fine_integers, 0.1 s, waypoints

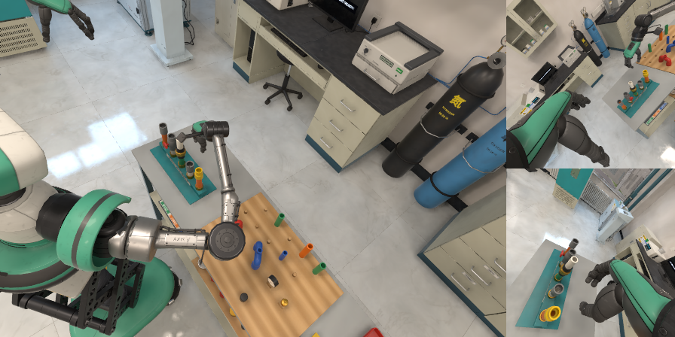R 458 -289 280, 0 1 -100, 77 64 1, 37, tips 15 21 124, 24 72 125, 6 73 125, -10 40 64, -22 39 59. L 480 132 565, 0 0 -100, -62 78 0, 96, tips 15 12 123, 21 -106 124, 4 -106 125, -13 -107 122, -28 -104 102. Base. Camera -155 -541 1111, 57 4 -82, 27 -95 15
45834,-28936,27966,-13361,-28404,-225,3668,1468,2086,12439,2383,7249,12542,642,7258,12542,-998,4002,6440,-2167,3919,5950,47976,13197,56530,-10325,29668,-3,9600,1510,1200,12309,2106,-10567,12423,401,-10622,12529,-1251,-10688,12155,-2812,-10439,10220,0,0,0

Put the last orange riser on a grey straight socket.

43166,-36779,26653,-15551,-27231,-188,3695,1496,2159,12440,2380,7257,12540,639,7266,12538,-999,4005,6585,-2144,3860,5891,47964,13259,56492,-10371,29608,-62,9600,1510,1199,12309,2106,-10567,12423,401,-10621,12529,-1251,-10688,12155,-2812,-10439,10220,26,24,2
